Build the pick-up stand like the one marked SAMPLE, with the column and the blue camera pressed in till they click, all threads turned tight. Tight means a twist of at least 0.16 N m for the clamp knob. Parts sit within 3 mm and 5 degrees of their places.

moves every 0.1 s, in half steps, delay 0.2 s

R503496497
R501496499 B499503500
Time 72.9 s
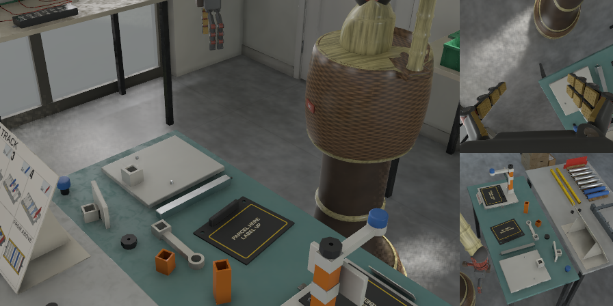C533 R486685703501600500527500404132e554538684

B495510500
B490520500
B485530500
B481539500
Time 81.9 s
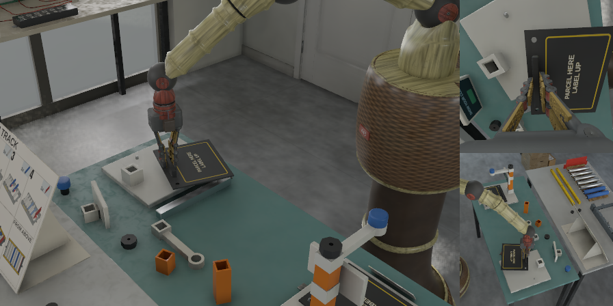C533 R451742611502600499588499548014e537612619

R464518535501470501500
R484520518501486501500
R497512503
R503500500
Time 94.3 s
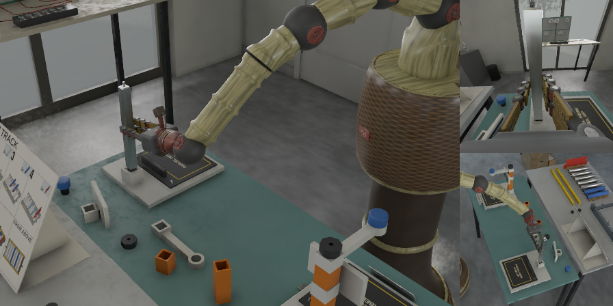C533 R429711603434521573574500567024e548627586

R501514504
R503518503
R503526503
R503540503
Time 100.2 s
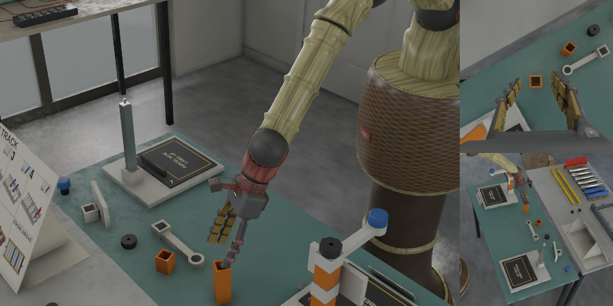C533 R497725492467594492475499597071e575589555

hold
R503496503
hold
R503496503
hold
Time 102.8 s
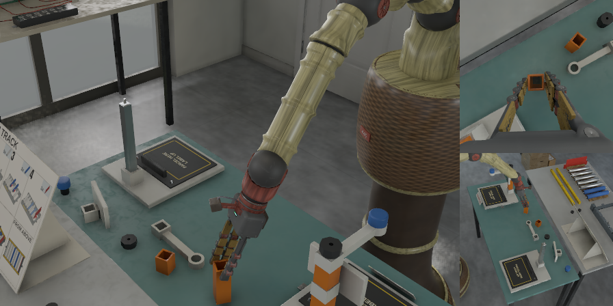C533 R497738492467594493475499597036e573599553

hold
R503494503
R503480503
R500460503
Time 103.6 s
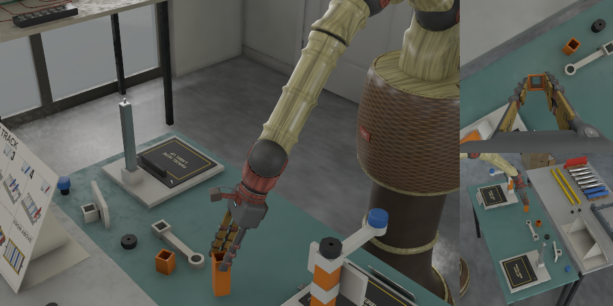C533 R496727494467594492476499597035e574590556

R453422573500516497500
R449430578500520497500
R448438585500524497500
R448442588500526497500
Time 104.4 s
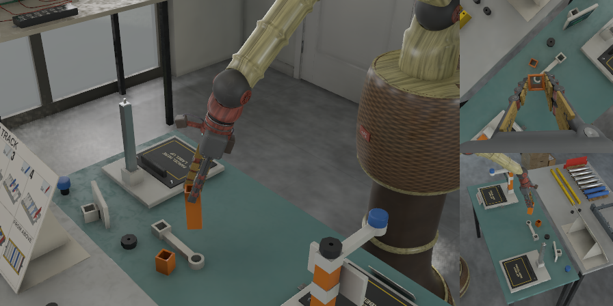C533 R477701525469595501503500600035e568573574

R446444587501528499500
R446444587501526499500
R446444587501526499500
R448444588501526501500
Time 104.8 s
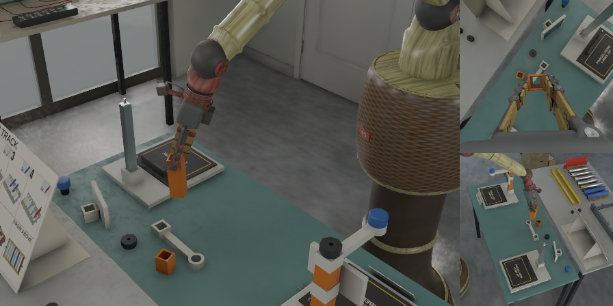C533 R466690542471596507522500598035e565569583

R448444588501526501500
R448444588501526501500
R446444587501526501500
R448444588501526501500
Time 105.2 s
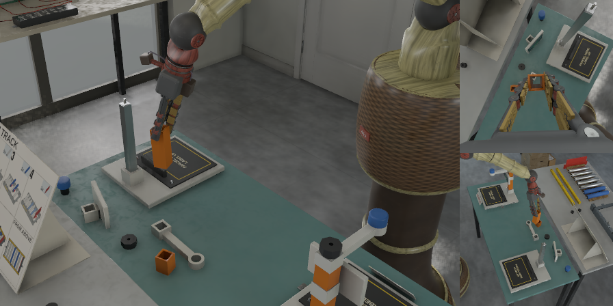C533 R455679559473596512539499592035e561567591

R448444588503526503500
R448444588503526503500
R446444587503526503500
R448444588503526503500
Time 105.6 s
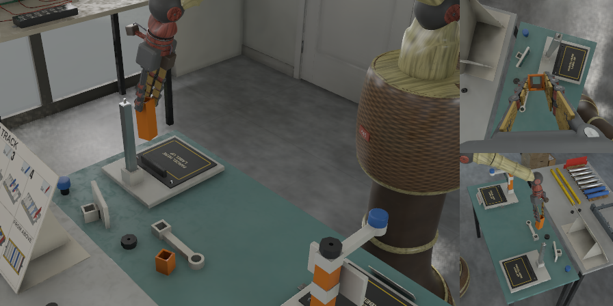C533 R444669576475595518555499584035e557568598

R448446588503526503500
R448452588501524504500
R451464585501520504500
R455478576503514503500
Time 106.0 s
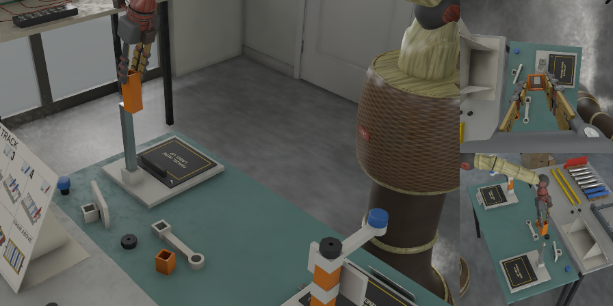C533 R433659593477594524569499572035e550573604

R470498554
R484512530501502501500
R497510511
hold
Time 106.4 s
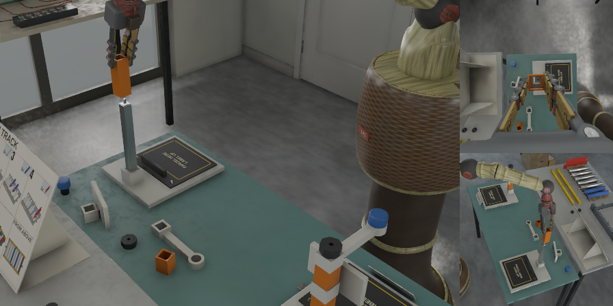C533 R426658605478594526573499568035e545580608

R506496500
hold
R504498502
hold
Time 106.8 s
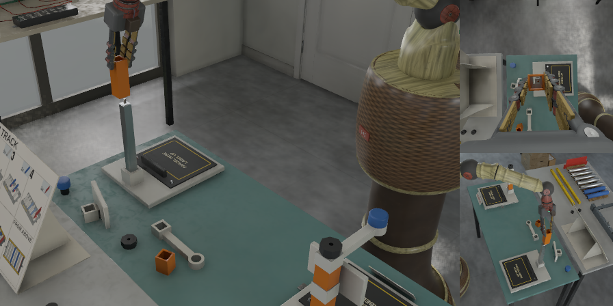C533 R426659605477594526573499568035e545581609

hold
R513504502
R518514502
R517522501
R508524500501500499500
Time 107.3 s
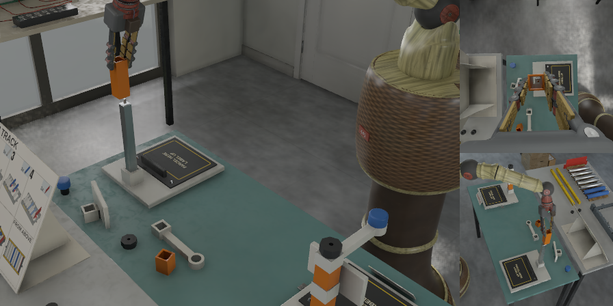C533 R427660605478594526574499568035e546579609

R504524502
R501520501
R503516503
R506518503
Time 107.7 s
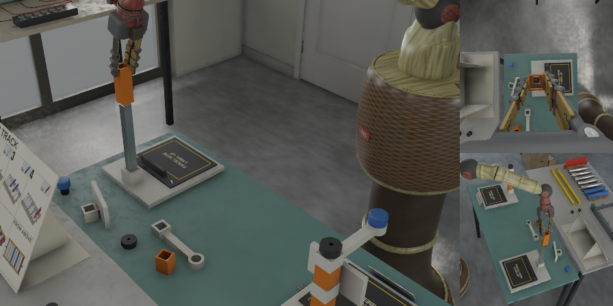C533 R428665605478594527573498568035e545581608

R506532503
R504548502
R504560502
R504564502
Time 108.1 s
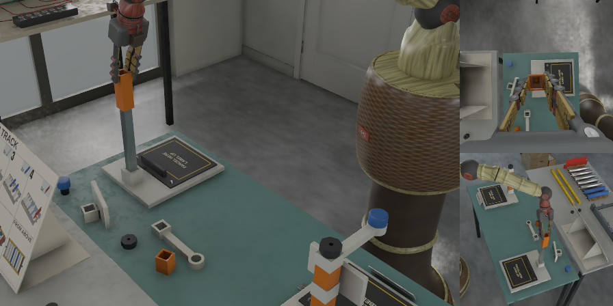C533 R428671605478594526574498568035e545583608

R504562502
R504560502
R504558502
R504560502
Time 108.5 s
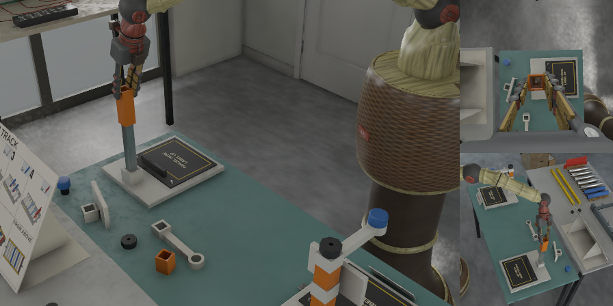C533 R428685605478594527574498568035e543589608

R503562503
R503562503
R504560502
R504560502
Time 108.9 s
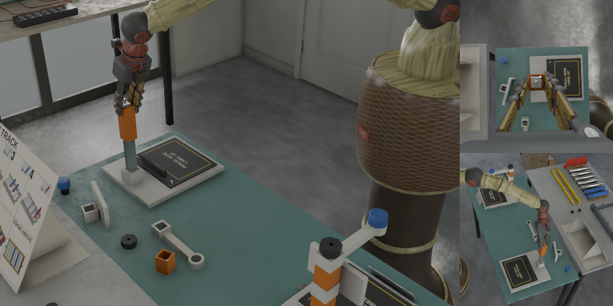C533 R428697605478594527573498568035e540596607

R504560502
R504562502
R504558502
R504554502
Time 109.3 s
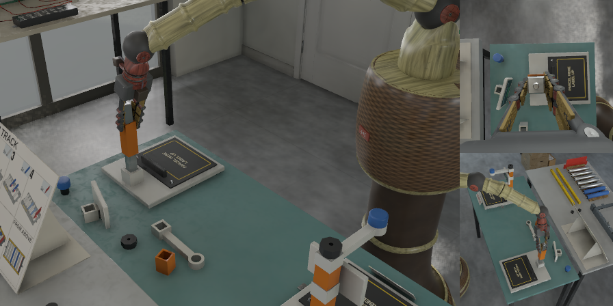C533 R428710605478594526573498568035e538604607

R504542502
R504526502
R504508502
R504502502
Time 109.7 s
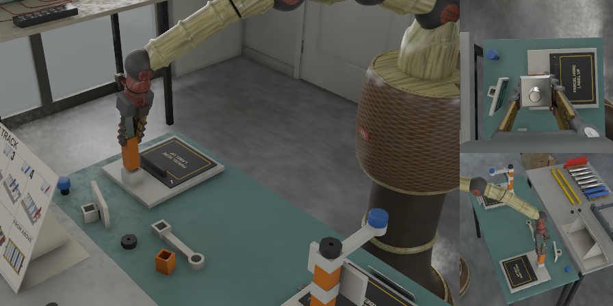C533 R428721605478594527574498568035e537610607

hold
hold
hold
R504502502500500500519
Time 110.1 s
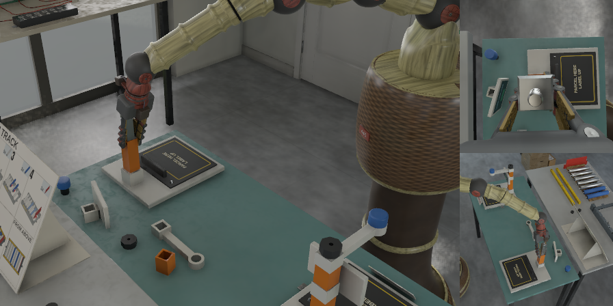C533 R428721605478594527573498568035e537611607

hold
hold
hold
hold
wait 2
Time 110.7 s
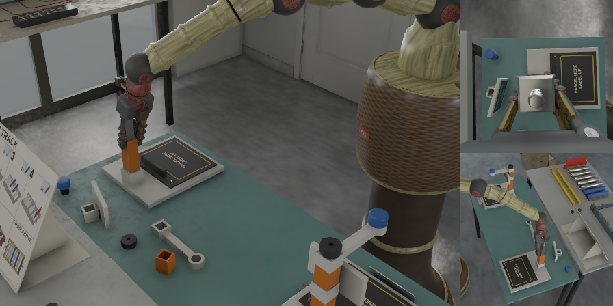C533 R428723605478594527573498568044e537612606

hold
R504488502
R504476502
R503450503
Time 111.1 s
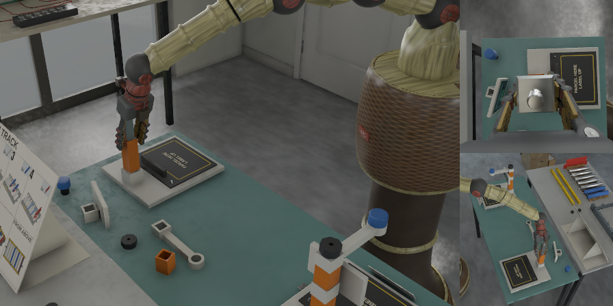C533 R428722605478594527573498568054e537611606

R504422502
R501400501
R504392502
R503388500
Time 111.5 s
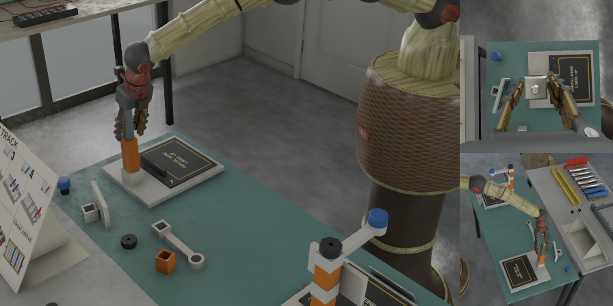C533 R428709605478594527573498568054e539601607

R503388500500500500500
R503394500
R503406503
R503424503
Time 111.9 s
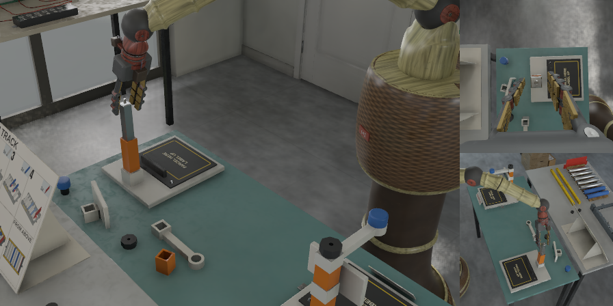C533 R428688605477594526573499568054e543589608

R503444503
R504468502
hold
hold
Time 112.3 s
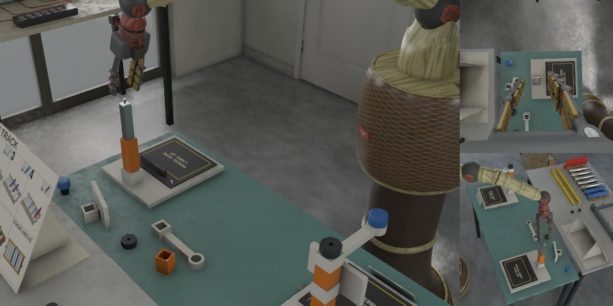C533 R428676605478594526573498568054e544584608

hold
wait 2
R506496500
hold
hold
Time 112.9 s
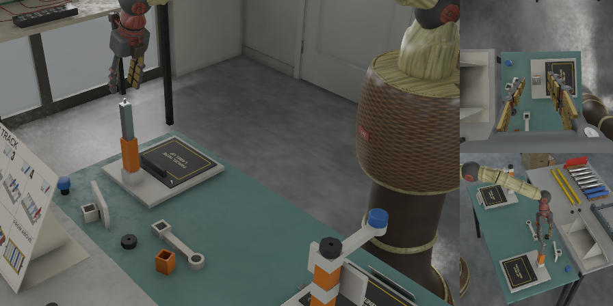C533 R428676605478594527573498568054e544584608

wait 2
B502499500
B505498500
B509496500
B512494500
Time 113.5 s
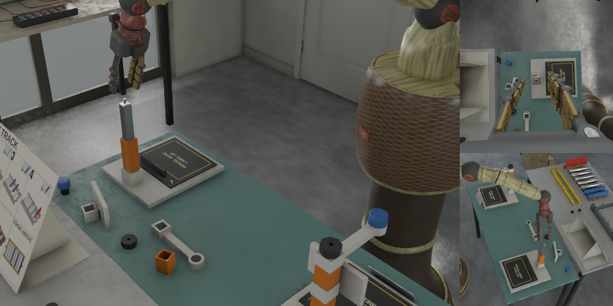C533 R428676605478594527573498568054e543584608

B516493500
B519491500
B522490500
B525488500
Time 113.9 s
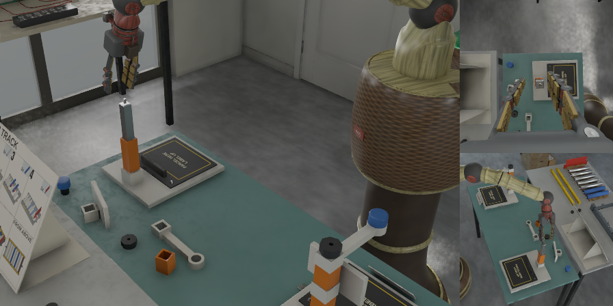C533 R422676606478594527573498568054e537584609

B528488500
B530486500
B531486501
B533485501
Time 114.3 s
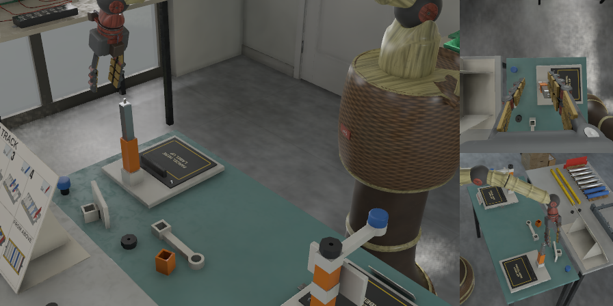C533 R411676608478594527573498568054e525584611

B534485500
B535484500
B535484500
B535484500
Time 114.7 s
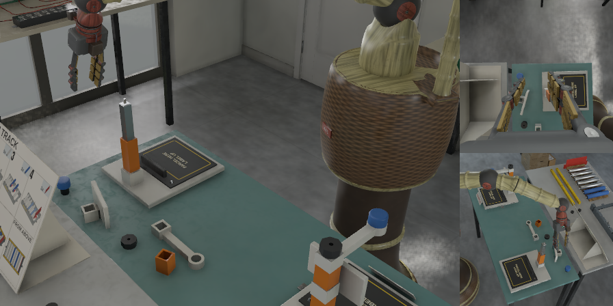C533 R397676609478594527573498568054e511584613

B534484500
B533484500
B532485500
B530487500
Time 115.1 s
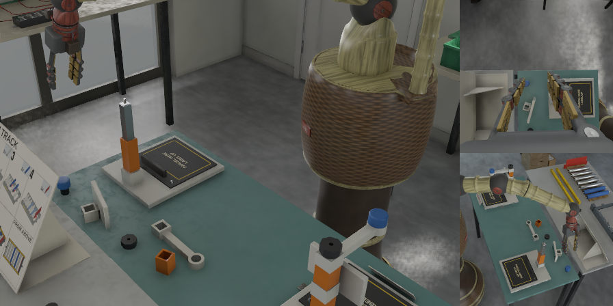C533 R381676612478594527573498568054e496584615

B528488501
B525488501
B522489500
B519491500
